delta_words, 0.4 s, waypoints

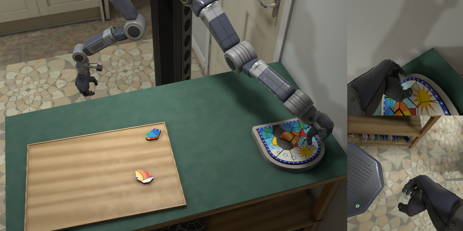R -424 1440 1517, 27 83 49, -40 56 -72, 32, tips 15 23 124, 21 70 125, 4 70 125, -12 70 122, -28 73 109. L 478 1122 910, 0 100 -1, -93 -1 -36, 22, tips 15 -21 124, 15 -74 125, 6 -44 72, -10 -42 61, -21 -39 57. Base. Camera 1984, -1 74 68, 100 2 0

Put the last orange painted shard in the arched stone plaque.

R right 0 close 1t500499500i500500500m500500500r500500500l500500500 L left 1 up 7 open 2t500503501i500498500m500500502r500501503l500500502 B500500500
